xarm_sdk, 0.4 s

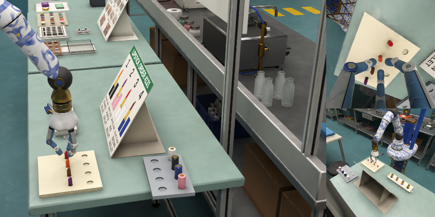R 446 -48 73, 0 1 -100, 100 1 0, 24, tips 0 -20 147, 17 10 147, -17 10 146. Base. Camera 418 -1474 883, 22 88 -43, 97 -24 0
arm.set_servo_cartesian([446.4, -47.7, 73.4, -179.8, -0.6, 90.3])
arm.set_gripper_position(144)
arm.move_thumb(0.0, -19.7, 146.6)
arm.move_index(17.4, 10.1, 147.0)
arm.move_middle(-17.4, 10.3, 146.5)
base.move(0.0, 0.0, 0.0)

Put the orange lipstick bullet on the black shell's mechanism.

arm.set_servo_cartesian([446.0, -49.1, 70.3, -179.8, -0.3, 90.3])
arm.set_gripper_position(145)
arm.move_thumb(0.0, -19.0, 146.6)
arm.move_index(17.5, 10.3, 147.0)
arm.move_middle(-17.4, 10.4, 146.4)
base.move(-0.2, 0.0, 0.0)
